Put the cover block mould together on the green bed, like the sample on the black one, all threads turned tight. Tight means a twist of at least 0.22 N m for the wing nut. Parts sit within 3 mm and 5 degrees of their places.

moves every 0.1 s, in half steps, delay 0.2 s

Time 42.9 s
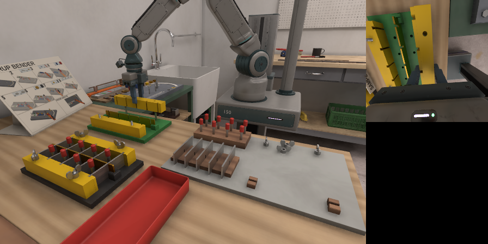C523 R449571464500600500547500588035e520460466

R500540500
R501540498
R501536498
R502524501
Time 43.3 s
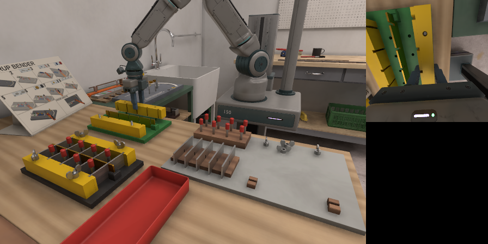C523 R449580464500600500548500588035e516463465

R502510501
hold
hold
R501502498500500500510
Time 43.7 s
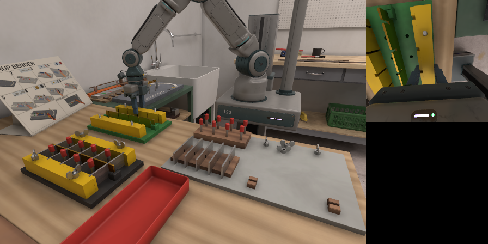C523 R449583464500600499547500588035e514465465

R501502498500500500506
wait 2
R500500500
hold
R499490502
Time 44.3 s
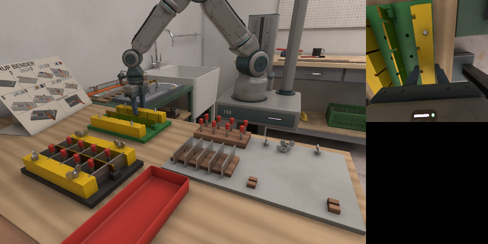C523 R449583464500600499547500588041e514465465

R500474500
R507456493500496500500
R518446476500490500500
R529450459500480500500
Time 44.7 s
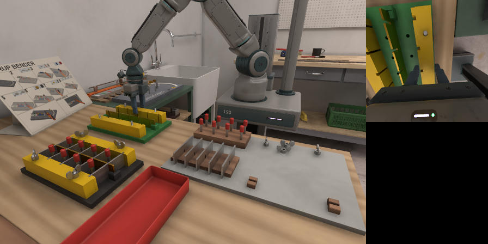C523 R449580464500600500547500588041e516463465

R538466446500470500500
R540482440500462500500
R541492438500458500500
R541496438500458500500
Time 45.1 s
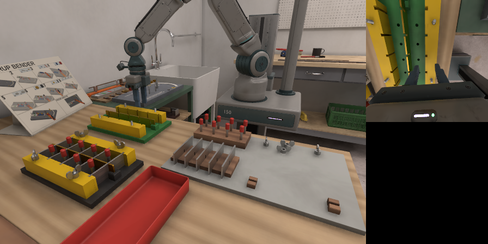C523 R455571455500600499532500595041e524457464

R541498441500460500500
R541498441500460500500
R542500439500460500500
R541498438500458500500
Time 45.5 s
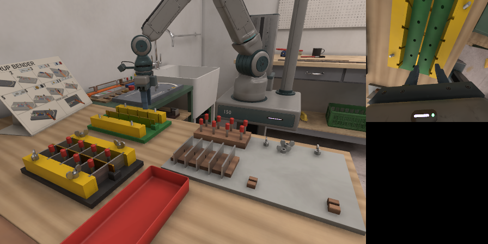C523 R464570443500600500504500600041e529455462

R542498439500458500500
R541498441501460498500
R541500441501460498500
R541500438498460499500
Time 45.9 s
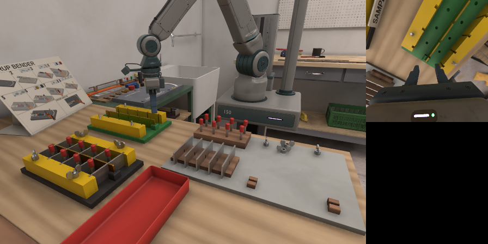C523 R473570430500600500474500597041e533453459

R542498439498460499500
R542498439500460500500
R541498438500458500500
R541500438500460500500
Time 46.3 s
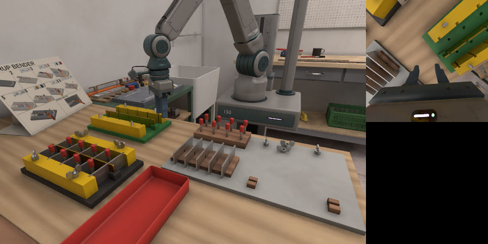C523 R481570418500600500448500585041e536453456

R541498441500460500500
R542500439500460500500
R543502438500458500500
R543508435500464500500
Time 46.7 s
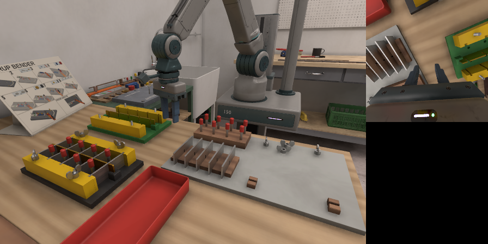C523 R490570406500600500426500567041e538454452

R543518435500474500500
R534528448500486500500
R519536472
R505530492
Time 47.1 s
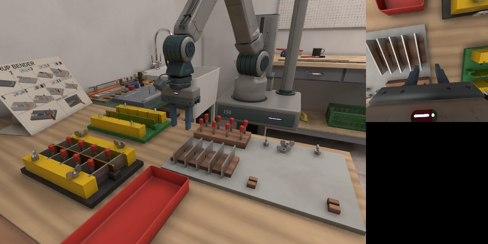C523 R499572393500600500412500548041e538456446

R500518500498500499500
hold
hold
R500500500
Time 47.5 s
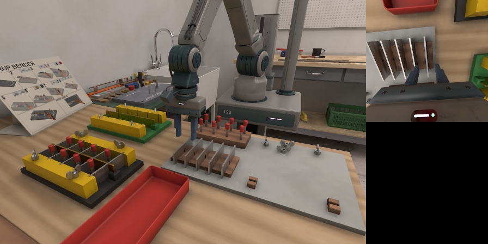C523 R501577391500600500412500547041e537458444

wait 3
R500514500500500500477
R500528500
R500538500
R500536500
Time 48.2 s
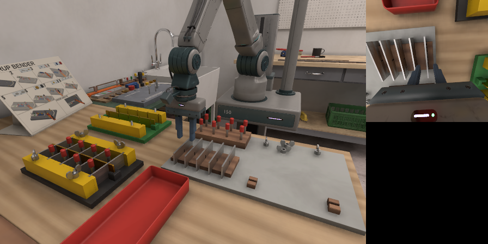C523 R501581391500600500412500547018e536459443

R500524500
R500512500
R500502500
hold
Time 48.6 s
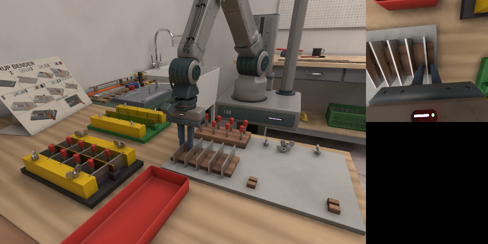C523 R501585391500600500412500547018e534462440

hold
R500500500500500500482
hold
hold
hold
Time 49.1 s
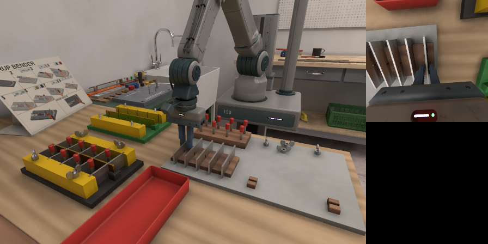C523 R501585391500600500412500547003e534462440

R500490500
R500476500
R495450504
R490424512
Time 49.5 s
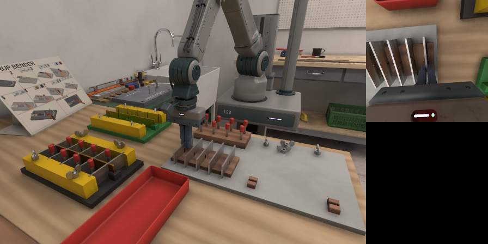C523 R501584390500600500412500547003e534461441

R471416526
R450428546
R432454563
R424476572
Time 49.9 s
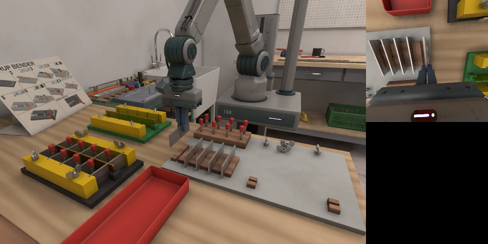C523 R495569396500600500412500547003e538455450

R419490576
R416496576e465506535
R416498576e461510534
R416496576
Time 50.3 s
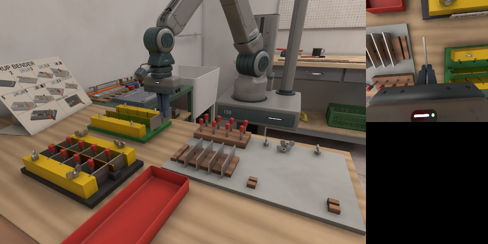C523 R479565410501600500412501547003e532455457

R419496576
R419496576
R418498578
R418498578
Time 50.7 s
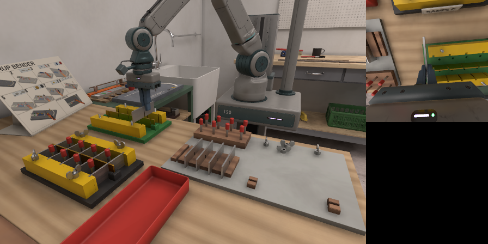C523 R461565426500600499412501547003e525457463

R416498576
R417496575
R417496575
R417496575
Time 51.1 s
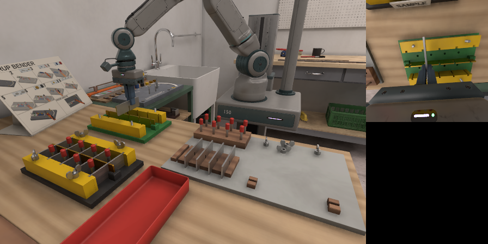C523 R444564441500600499412501547003e516462469

R418498578
R419502576
R427510567
R442522552
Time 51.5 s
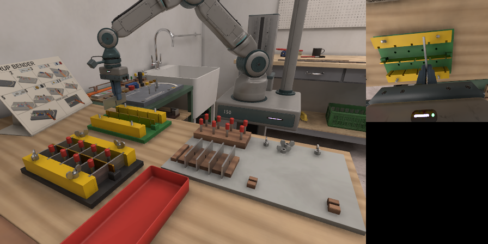C523 R427564457500600499412501547003e506471475

R464532534
R485536516
R496530502
R501516498
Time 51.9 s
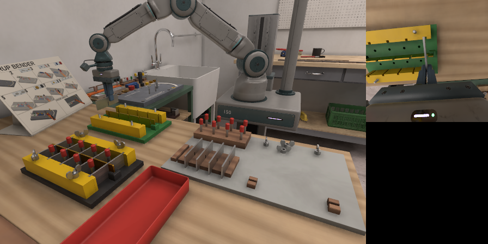C523 R418570465500600499412501547003e499478478

R501504498
hold
hold
hold
hold
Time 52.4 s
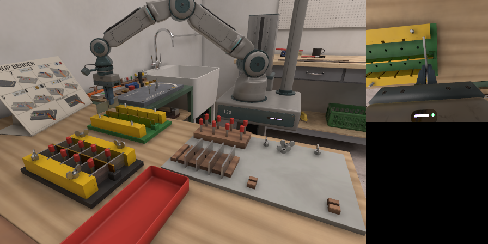C523 R418572465500600499412500547003e498479478

hold
R500500500
hold
R500502500
R500506500
R500508500
R500510500
R502510501
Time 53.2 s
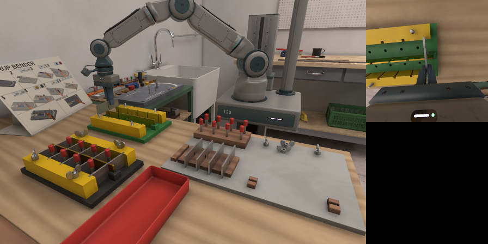C523 R418574465500600499412500547003e498480478

R502512501
R500512500
R500512500
R500510500
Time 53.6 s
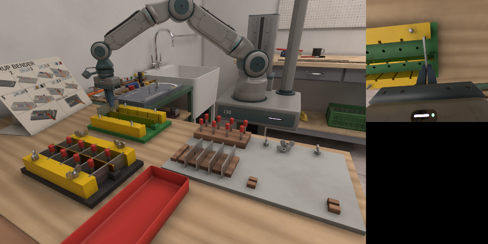C523 R418576465500600499412500547003e497481478

R500510500
R500510500
R500510500
R500510500
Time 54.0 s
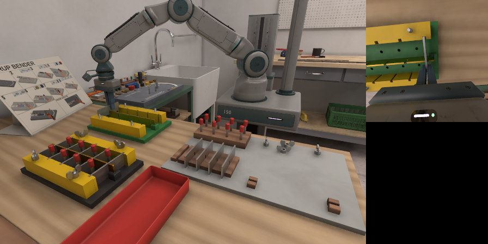C523 R418579465500600499412500547003e497482478

R500510500
R501512498
R501512498
R500512500
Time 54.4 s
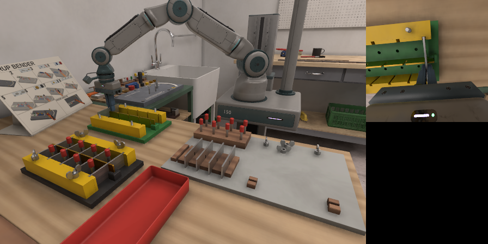C523 R418581465500600499412500547003e496483478

R500510500
R500510500
R500508500
hold
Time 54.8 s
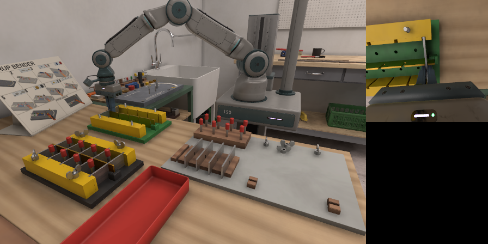C523 R418584465500600499412500547003e495484477

hold
R500502500500498500515
hold
hold
hold
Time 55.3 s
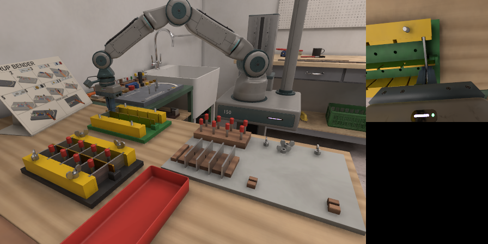C523 R418584465500600499412500547018e495484477

R500492500
R500476500
R506458494
R517446485
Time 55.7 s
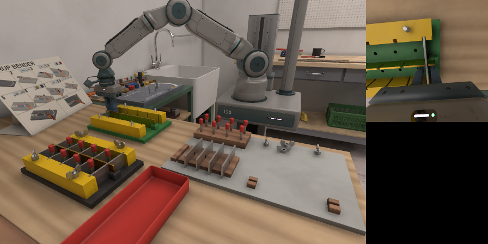C523 R418583465500600499412500547018e496483478

R539450466
R562464445
R581480429
R587490423
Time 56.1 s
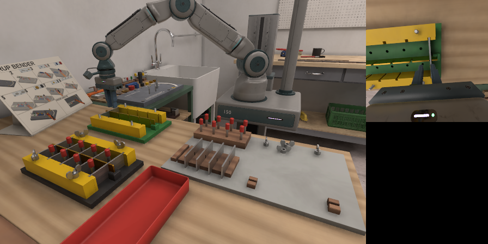C523 R423574460500600499412500547018e502474475

R588494421
R587496423
R588498421
R588498421
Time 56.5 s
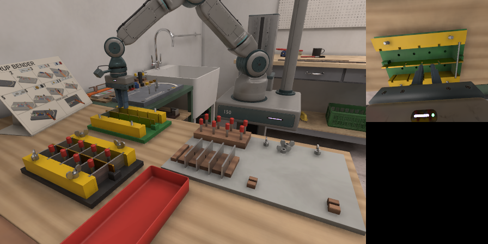C523 R441571445500600500411500547018e513465468

R588496421
R587496423500502500500
R587498423
R588498424
